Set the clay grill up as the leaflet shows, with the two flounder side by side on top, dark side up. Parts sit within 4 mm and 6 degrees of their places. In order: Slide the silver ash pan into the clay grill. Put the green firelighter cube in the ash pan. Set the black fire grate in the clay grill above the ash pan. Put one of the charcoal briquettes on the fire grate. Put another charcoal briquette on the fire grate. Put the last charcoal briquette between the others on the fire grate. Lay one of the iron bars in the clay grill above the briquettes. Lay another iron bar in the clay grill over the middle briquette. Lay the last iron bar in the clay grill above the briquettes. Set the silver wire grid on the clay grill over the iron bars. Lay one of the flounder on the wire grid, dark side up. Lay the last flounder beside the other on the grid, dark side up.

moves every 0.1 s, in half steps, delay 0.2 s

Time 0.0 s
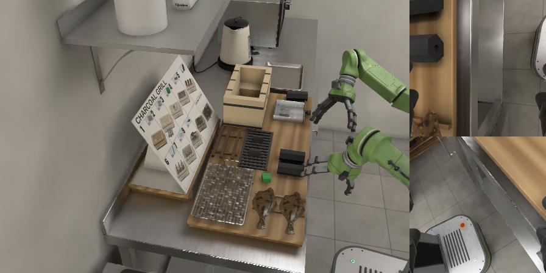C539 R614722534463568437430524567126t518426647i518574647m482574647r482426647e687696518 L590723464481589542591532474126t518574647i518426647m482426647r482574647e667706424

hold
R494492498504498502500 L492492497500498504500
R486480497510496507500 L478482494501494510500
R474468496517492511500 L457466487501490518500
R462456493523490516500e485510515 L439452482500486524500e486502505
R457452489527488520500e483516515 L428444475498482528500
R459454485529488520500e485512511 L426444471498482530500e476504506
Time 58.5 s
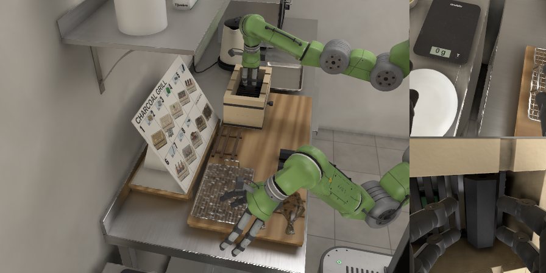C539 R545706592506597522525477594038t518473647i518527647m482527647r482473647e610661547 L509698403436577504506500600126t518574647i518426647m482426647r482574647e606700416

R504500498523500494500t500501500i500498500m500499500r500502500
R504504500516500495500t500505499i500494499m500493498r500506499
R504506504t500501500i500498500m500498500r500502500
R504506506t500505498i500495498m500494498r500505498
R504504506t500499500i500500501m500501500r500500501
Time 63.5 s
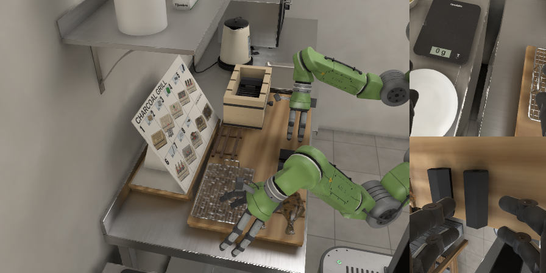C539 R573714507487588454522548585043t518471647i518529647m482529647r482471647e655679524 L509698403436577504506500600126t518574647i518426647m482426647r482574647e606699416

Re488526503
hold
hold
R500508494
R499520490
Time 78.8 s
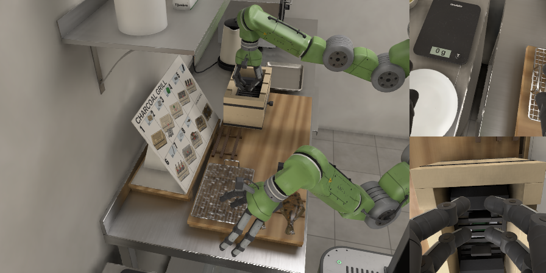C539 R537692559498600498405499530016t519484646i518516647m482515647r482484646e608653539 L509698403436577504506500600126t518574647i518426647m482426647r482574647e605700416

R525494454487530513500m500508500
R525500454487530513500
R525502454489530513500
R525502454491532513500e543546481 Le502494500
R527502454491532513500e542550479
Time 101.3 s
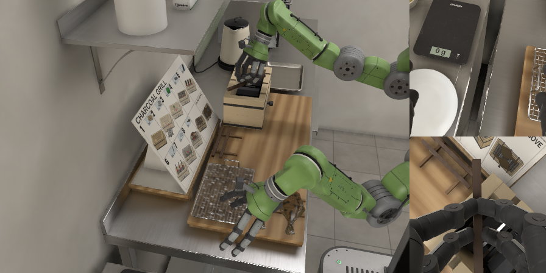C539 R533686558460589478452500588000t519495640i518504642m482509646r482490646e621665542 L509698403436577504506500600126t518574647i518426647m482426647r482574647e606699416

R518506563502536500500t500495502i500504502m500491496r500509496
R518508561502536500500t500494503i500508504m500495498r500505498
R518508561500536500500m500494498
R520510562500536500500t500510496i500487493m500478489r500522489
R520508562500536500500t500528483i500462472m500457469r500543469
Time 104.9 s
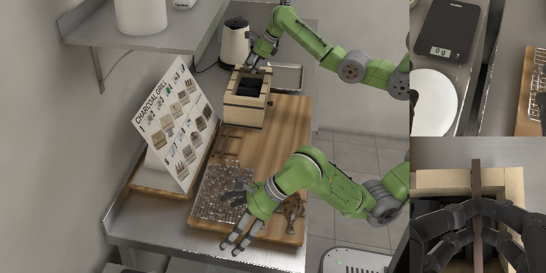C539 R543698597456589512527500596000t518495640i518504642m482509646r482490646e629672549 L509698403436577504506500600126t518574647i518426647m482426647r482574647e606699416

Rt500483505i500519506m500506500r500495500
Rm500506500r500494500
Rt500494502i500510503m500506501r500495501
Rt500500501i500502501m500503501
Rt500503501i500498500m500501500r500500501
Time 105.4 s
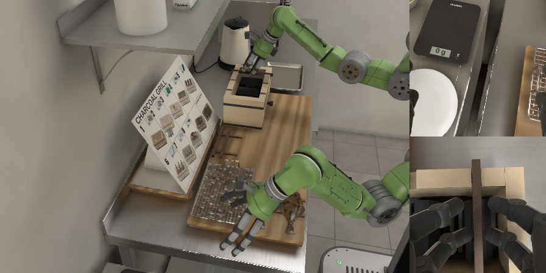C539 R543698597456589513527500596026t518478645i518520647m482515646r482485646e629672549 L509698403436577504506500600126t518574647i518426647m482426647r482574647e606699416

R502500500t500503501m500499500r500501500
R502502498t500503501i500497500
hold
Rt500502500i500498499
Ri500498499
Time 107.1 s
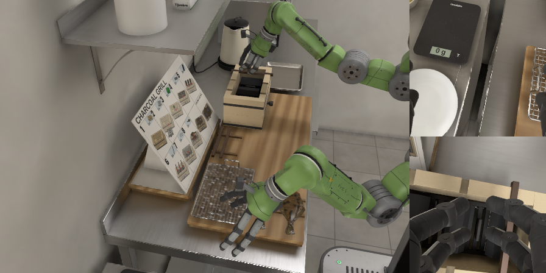C539 R537688582456589516505485599016t518484646i518516647m482516647r482484647e626669542 L509698403436577504506500600126t518574647i518426647m482426647r482574647e606699417

R477494428520468503500
R477498428518468505500
R477502430516466505500
R477508432512464505500
R477512434506464504500
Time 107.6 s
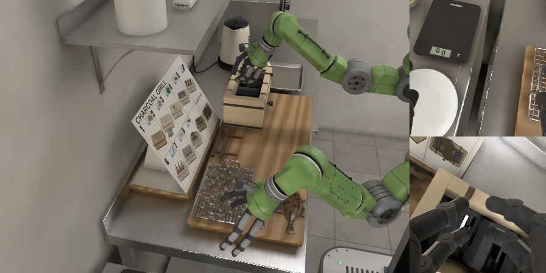C539 R530687563449584518477466591016t518484646i518516647m482516647r482484647e626673533 L509698403436577504506500600126t518574647i518426647m482426647r482574647e606699417

R476518436502464502500
R478526440498462500500
R480530444494462498500
R482534449492462493500
R483534451491464491500
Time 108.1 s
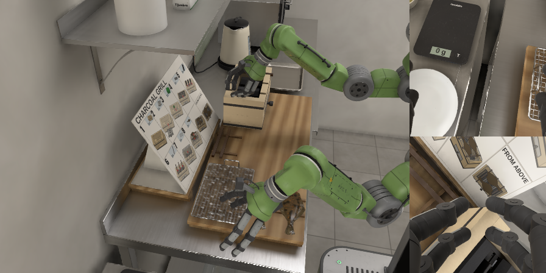C539 R523691544443582504449461576016t518484646i518516647m482516647r482484647e625676529 L509698403436577504506500600126t518574647i518426647m482426647r482574647e606699417

R483538455489466489500
R485542459489466487500
R486542465489468485500
R486544467487468483500
R486544469487470481500
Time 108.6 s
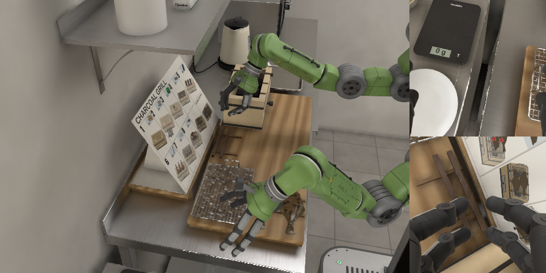C539 R517702530454586480423472558016t518484646i518516647m482516647r482484647e618674530 L509698403436577504506500600126t518574647i518426647m482426647r482574647e606699417

R488544471489470481500
R490542475491474481500
R491538479491478483500
R495526486493482487500
R499516490497488492500
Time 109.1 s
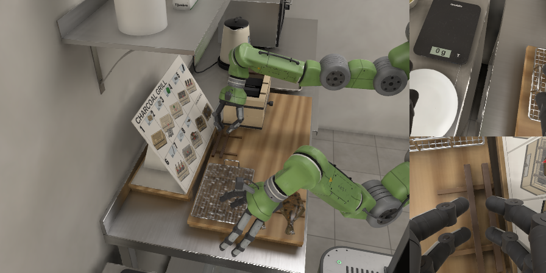C539 R514713522476589462408491537016t518484646i518516647m482516647r482484647e604666533 L509698403436577504506500600126t518574647i518426647m482426647r482574647e606699417

R502508496
R504502500500498500500
hold
hold
hold
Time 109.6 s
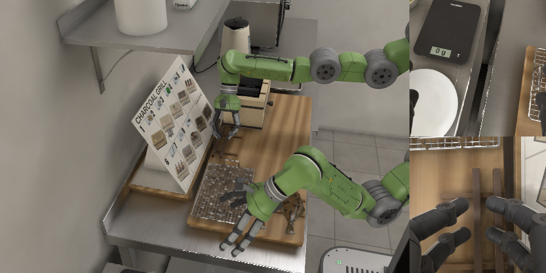C539 R513719518489589456404501526016t518484646i518516647m482516647r482484647e597661533 L509698403436577504506500600126t518574647i518426647m482426647r482574647e606699416

R504498500
R506504500
R508514499
R508520501500502502500
R506522500
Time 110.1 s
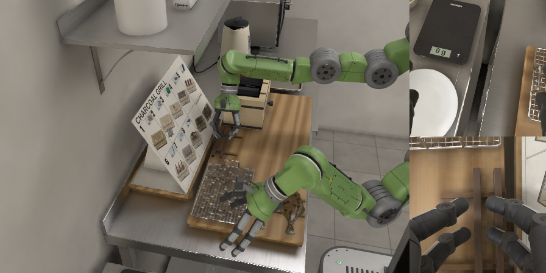C539 R513720518489589456403501526016t518484646i518516647m482516647r482484647e597661533 L509698403436577504506500600126t518574647i518426647m482426647r482574647e606699417

R508522501
R512516499
R516512497
R518510495
R516506497
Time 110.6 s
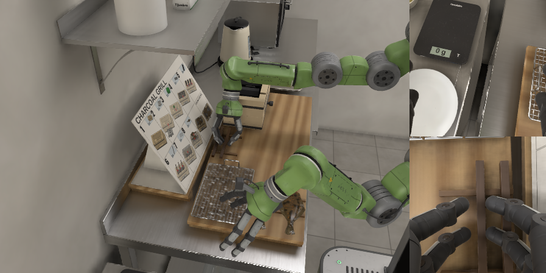C539 R515726518488589456404500527016t518484646i518516647m482516647r482484647e599665533 L509698403436577504506500600126t518574647i518426647m482426647r482574647e606699417

hold
Rm500499499
Rt500502500i500497500r500503500
Rt500504500i500495500m500499500r500505500
Rt500504500i500495500m500500501r500505500
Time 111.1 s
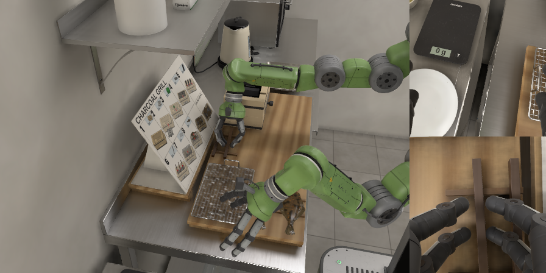C539 R517727517488589456404500527016t518484646i518516647m482516647r482485647e601668532 L509698403436577504506500600126t518574647i518426647m482426647r482574647e606699417

Rt500504500i500495500m500501500r500506500
Rt500504500i500495500r500506500
Rt500504501i500495500r500506500
Rt500504500i500495500r500501499
Ri500498500m500499500r500502499
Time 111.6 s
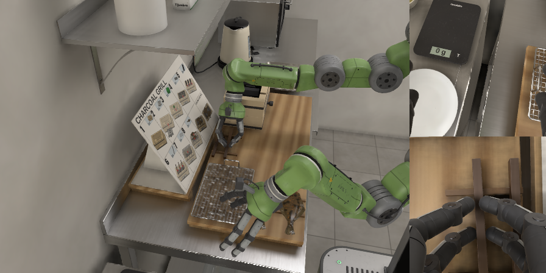C539 R517727517488589456404500527002t518491646i518509647m482516647r482492647e601667532 L509698403436577504506500600126t518574647i518426647m482426647r482574647e606699416

Rt500511494i500484491m500482493r500518491
Rt500525483i500464473m500461477r500538473
Rt500530478i500458465m500455469r500544464
Rt500523485i500466475m500463478r500536474
Rt500515490i500474483m500471485r500529482
Rt500509494i500483490m500480491r500520489
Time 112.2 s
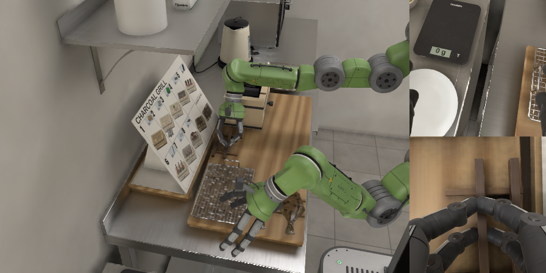C539 R517727517488589456404500527000t518495645i518505645m482515646r482495646e601668532 L509698403436577504506500600126t518574647i518426647m482426647r482574647e606699416

Rt500502498i500493496m500489496r500511495
Rt500498500i500501500m500496499r500504498
Rt500498500i500501500
Ri500501500r500505498
R504498502t500507496i500489494m500484493r500516492
Rt500524484i500467475m500461476r500538472
Rt500536470i500455452m500447453r500551447
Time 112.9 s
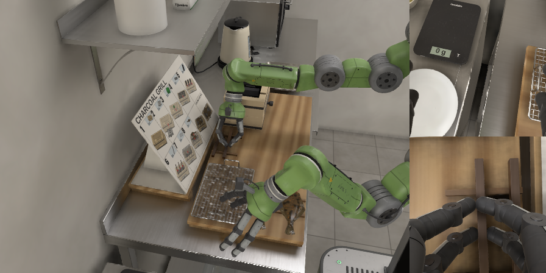C539 R517727517488589456404500527000t518491645i518506645m482516647r482494647e601667532 L509698403436577504506500600126t518574647i518426647m482426647r482574647e606699417

Rt500529478i500461464m500452463r500546458
Rt501523484i500468474m500459472r500540468
Rt501516489i500475482m500465480r500534476
Rt500510493i500483489m500473487r500526484
Rt500503498i500492496m500482493r500518491
Rt500497500i500502501m500492497r500508496
Rt500495502i500507503m500496499r500504498
hold
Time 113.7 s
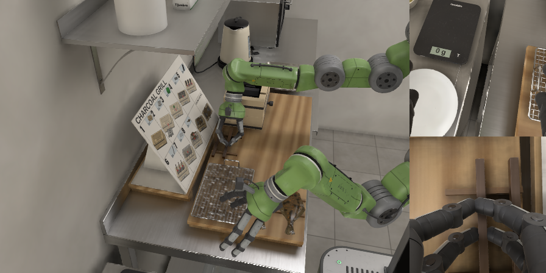C539 R517727518488589456404500527000t518492642i518503643m482515646r482495646e601668533 L509698403436577504506500600126t518574647i518426647m482426647r482574647e606699416

Rt500504499i500495498m500487495r500513494
R504498500t500524487i500468478m500463478r500536474
Rt500537473i500454455m500448455r500550450
Rt500534472i500457454m500447451r500551446
Rt500528478i500462464m500451461r500546456
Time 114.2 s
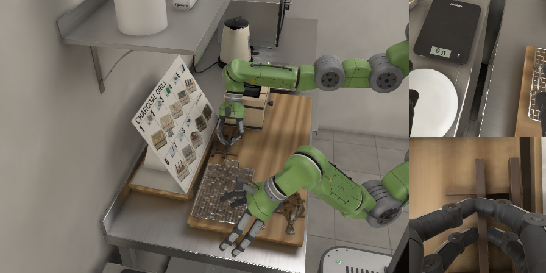C539 R517727518488589456404500527000t518493642i518503643m482515646r482495646e601668533 L509698403436577504506500600126t518574647i518426647m482426647r482574647e606699417

Rt500522484i500468473m500457470r500541466
Rt501516489i500474481m500464478r500535474
Rt501509493i500482488m500471485r500528482
Rt500503497i500491495m500480491r500520489
Rt500498501i500500501m500489496r500511495
Rt500494503i500507504m500496499r500504499
hold
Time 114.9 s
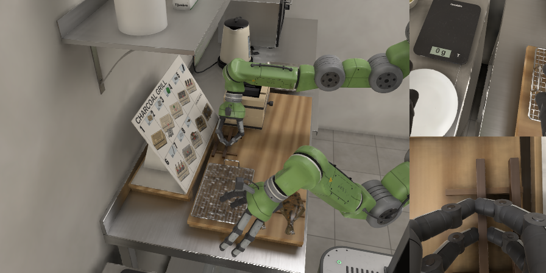C539 R517727518488589456404500527000t518492641i518503642m482515646r482495646e601668532 L509698403436577504506500600126t518574647i518426647m482426647r482574647e606699416

Rt500504499i500495498m500487495r500513494
Rt500524487i500469478m500463478r500536474
Rt500537473i500454455m500447455r500550450
Rt500534473i500457455m500446452r500550446
Rt500528478i500462465m500451461r500546456
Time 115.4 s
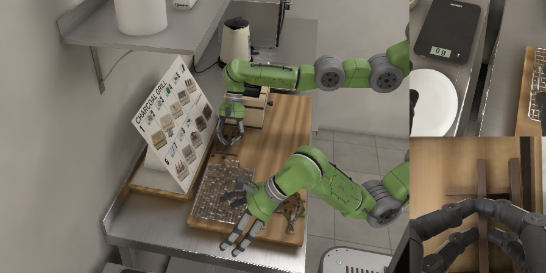C539 R517727518488589456404500527000t518493642i518503642m482515646r482496646e601668533 L509698403436577504506500600126t518574647i518426647m482426647r482574647e606699417

Rt500522484i500468474m500457470r500541466
Rt500516489i500475482m500463478r500535474
R504486500t500510494i500482489m500471485r500528482
R504468500t500504497i500491495m500480491r500520489
R504450500t500498501i500500501m500489496r500511495
R504434502t500494503i500507504m500496499r500504499
R502426502r500504498
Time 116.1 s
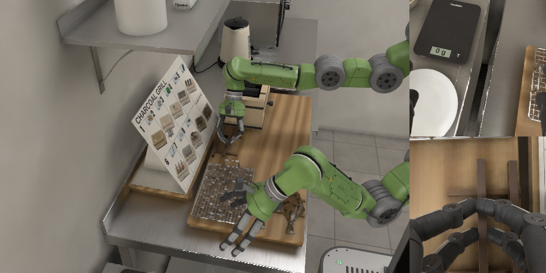C539 R517724518488589456404500527000t518493641i518503642m482515646r482495646e601666532 L509698403436577504506500600126t518574647i518426647m482426647r482574647e606699416

R502424500t500500501i500500501m500492497r500508496
R504424500t500521489i500472482m500467482r500532478e492466501
R504424502t500536475i500455458m500450460r500548455e492472503
R509432515500508500500t500535470i500456451m500446449r500551443e498480506
R514444529500520500500t500529477i500461462m500450459r500547454
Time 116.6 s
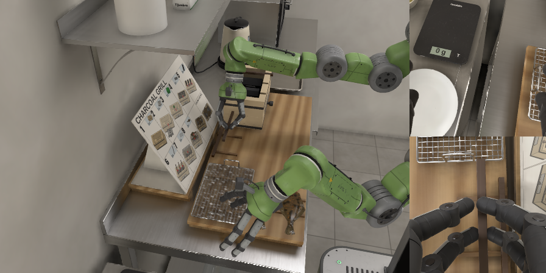C539 R517705518487589456404500527000t518492643i518504643m482515646r482495646e601658532 L509698403436577504506500600126t518574647i518426647m482426647r482574647e606699416

R521458542498530500500t500523483i500467472m500456469r500542464
R523468548498536500500t500517488i500473479m500462476r500536473
R525472550500538500500t500511493i500481487m500469484r500530481
R523474550500538498500t500505497i500489494m500478490r500522488
R523478550500538498500t500499500i500498500m500487495r500513494
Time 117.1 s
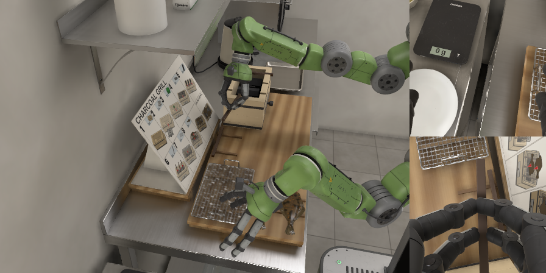C539 R520692526478589459411500546000t518494641i518504642m482515646r482496645e607656535 L509698403436577504506500600126t518574647i518426647m482426647r482574647e606699416

R523480548500538500500t500494503i500507504m500496499r500504499
R523484548500538500500
R523488548500536500500t500498501i500502501m500492497r500508496
R523494550500536500500t500519489i500473482m500467482r500532478
R523496550500538500500t500535475i500455459m500450460r500548454
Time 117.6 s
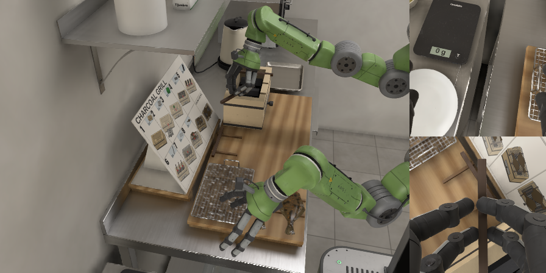C539 R525686539466589470434500575004t518488644i518508645m482516647r482494647e616658537 L509698403436577504506500600126t518574647i518426647m482426647r482574647e606699416

R523500550500538500500t500535472i500457453m500445450r500551444
R523500548500538500500t500528478i500462463m500450459r500547454
R523504548502538498500t500522484i500468473m500455469r500542465
R521506548502538500500t500516489i500474481m500462477r500536473e514522503 Le498498500
R521508548500538500500t500510494i500481488m500469484r500529481e510532505 Le498496500
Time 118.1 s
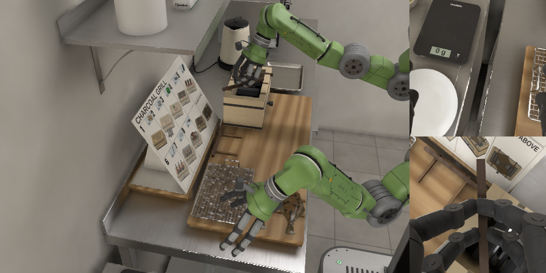C539 R530686553457589483464500593000t518495640i518503642m482515645r482496645e624661538 L509698403436577504506500600126t518574647i518426647m482426647r482574647e606699416

R523510550500538500500t500504497i500489494m500478490r500522488e512524505
R523512550500538500500t500499501i500498500m500487495r500512494e512516503 Le498498500
R521512548500538500500t500494503i500507504m500496499r500504499
R521512544500536500500
R519512539502532500500t500498501i500502502m500492498r500508497
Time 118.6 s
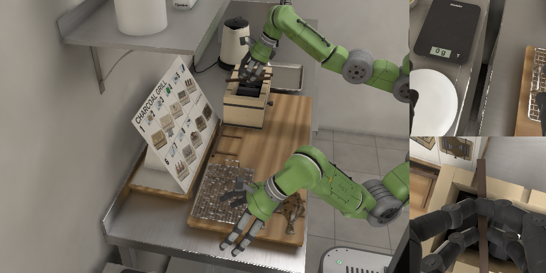C539 R535689565454589498495500600000t518492641i518503642m482515646r482495646e628667539 L509698403436577504506500600126t518574647i518426647m482426647r482574647e606699417

R514510531502526500500t500519489i500474482m500467481r500532478
R510508523500518500500t500535475i500455458m500449459r500548454
R507502513500510500500t500535472i500457452m500445449r500551443
R506500504t500528479i500462464m500450459r500547454
Rt500522484i500468472m500456468r500542464
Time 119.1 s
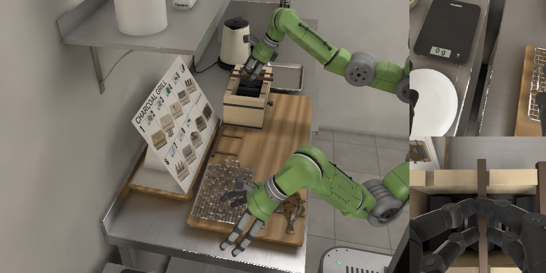C539 R539692577455589511526500597000t518494641i518503642m482515646r482496646e630669540 L509698403436577504506500600126t518574647i518426647m482426647r482574647e606699417

Rt500516489i500474480m500462476r500536473
Rt500510494i500481488m500469484r500529481
R502498500t500504498i500489494m500478490r500521488
Rt500498501i500498500m500487495r500513494
Rt500493504i500506504m500496499r500504499
Ri500506504
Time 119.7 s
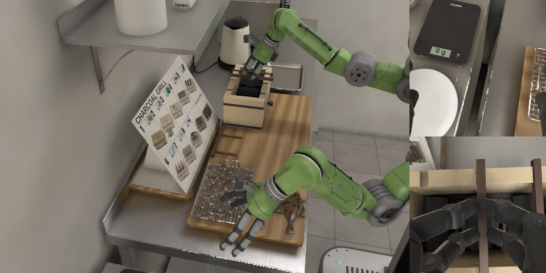C539 R539693577456589512527500596000t518493641i518504642m482515646r482495646e630669540 L509698403436577504506500600126t518574647i518426647m482426647r482574647e606699417

Rt500497502
Rt500512495i500485492m500478490r500521488
Rt500529482i500462470m500457471r500541467
Rt500538469i500453448m500445448r500552442
Rt500532475i500459458m500448455r500549450
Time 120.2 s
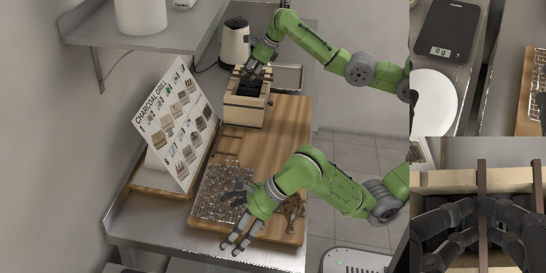C539 R539693578456589512527500596000t518490643i518506644m482516647r482495647e630669540 L509698403436577504506500600126t518574647i518426647m482426647r482574647e606699417

Rt500525481i500464468m500453465r500544460e500490500 Le506490502
R498498502t500519487i500470477m500459474r500539470
R492498503500500498500t500513492i500477484m500466481r500532478
R492500501t500507495i500485491m500474487r500525485
Rt500501499i500494497m500483493r500516492
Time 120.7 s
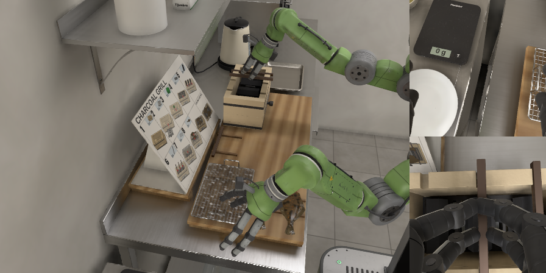C539 R538693578456589512527500596000t518495641i518504642m482515646r482496646e630667540 L509698403436577504506500600126t518574647i518426647m482426647r482574647e607697417

R500498500t500495502i500504502m500493498r500507497
Rt500494503i500507504m500496499r500504499
Ri500506503r500505498
Rt500510496i500486493m500479491r500521489
Rt500529483i500462471m500457472r500541467
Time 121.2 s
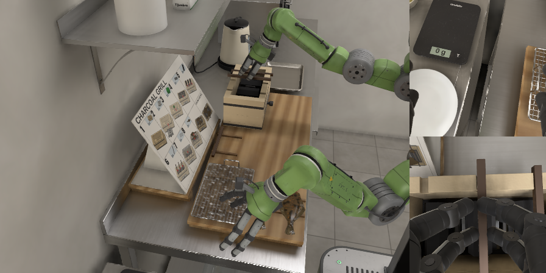C539 R537693578457589512527500596004t518488643i518508645m482516647r482494647e629667540 L509698403436577504506500600126t518574647i518426647m482426647r482574647e607697417

Rt500539470i500453449m500445448r500552442
Rt500531476i500460460m500449456r500548451
Rt500524482i500465470m500454466r500543462
Rt500518487i500471478m500460475r500538471
R504500500t500512492i500478485m500468482r500531479
R504502498500500502500t500506496i500487492m500476488r500523486
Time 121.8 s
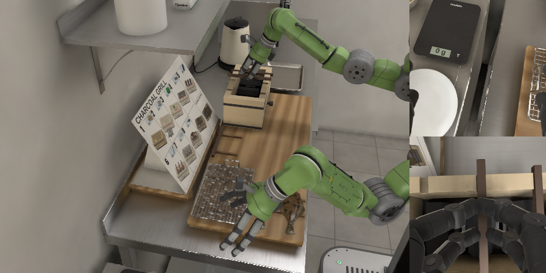C539 R537693578457589512527500596000t518495641i518504642m482515646r482496646e629667540 L509698403436577504506500600126t518574647i518426647m482426647r482574647e607697417

R504506496t500500499i500496498m500485494r500514493
R504510498t500494502i500506503m500495498r500505498
R502512498t500494503i500506504m500496499r500504499
R502512498t500496502i500505503
R504510500t500514494i500481489m500473488r500525485
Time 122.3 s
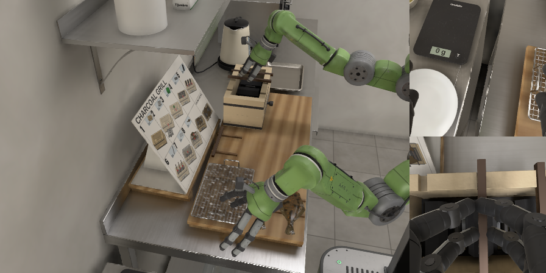C539 R537695578456589512527500596000t518490642i518506644m482516646r482495646e630668540 L509698403436577504506500600126t518574647i518426647m482426647r482574647e607697417

R504504504t500532480i500459466m500453467r500544462
R504500506t500537470i500455450m500445448r500552442
R504498502t500530476i500460460m500449456r500549451
R504500498t500524482i500465469m500454466r500544461
R502504498t500517488i500471478m500460474r500539470
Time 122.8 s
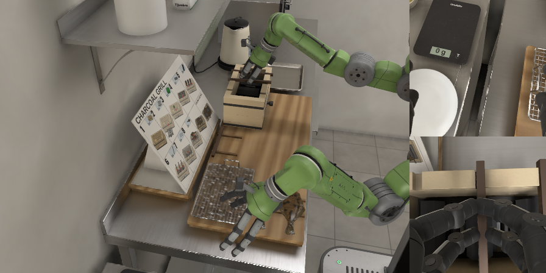C539 R537697578456589512527500596000t518495641i518503642m482514646r482496646e630669540 L509698403436577504506500600126t518574647i518426647m482426647r482574647e607697417

R502506500t500514490i500475481m500463477r500536474
Rt500503497i500490493m500475488r500521487
Rt500489503i500510503m500493498r500499498
Rt500484505i500520507m500501501r500490501
Ri500519506r500490500
